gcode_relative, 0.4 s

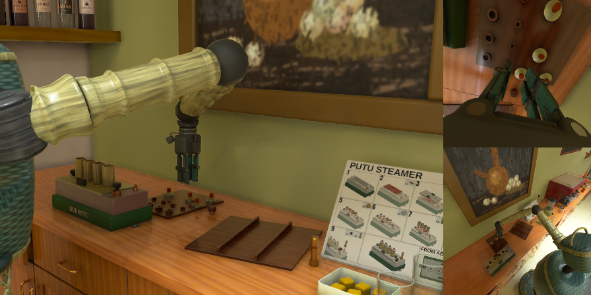R 790 52 118, -1 1 -100, 100 2 -1, 28. Base. Camera -324 -1175 536, 71 68 -19, 69 -72 1

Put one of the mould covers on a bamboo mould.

G91 G1 X18.4 Y-21.1 Z-32.5
